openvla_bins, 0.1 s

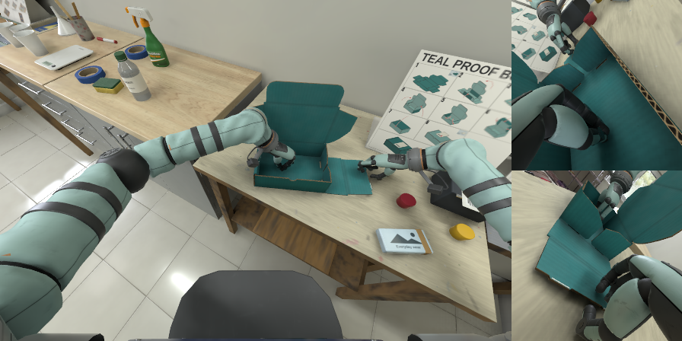R 352 12 592, -20 47 86, -89 -46 4, 12, tips 15 23 91, 14 57 91, 5 37 62. L 84 -7 595, 0 55 83, -100 5 -4, 0, tips 9 -37 104, 15 -41 104, 4 -43 105. Base. Head 0 48. Camera 503, 0 -56 -83

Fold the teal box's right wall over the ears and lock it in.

126 129 130 128 128 128 37 128 128 128 128 128 128 128 128 128 128 128 128 128 128 128 0 128 128 128 128 128 128 128 128 128 128 128 128 128 128
